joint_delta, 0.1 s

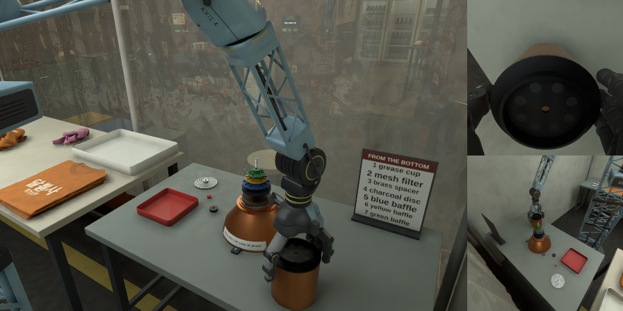R joints 89 73 21 87 -46 28 5, 247 -676 104, 0 0 -100, 69 -72 0, 132, tips 0 -79 176, 30 76 178, 0 76 178, -30 76 178. Torso joints 787. Camera -402 -689 693, 88 22 -42, 22 -97 -3

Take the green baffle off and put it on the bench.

R507465509524513514493501t500500500i500500500r500500500
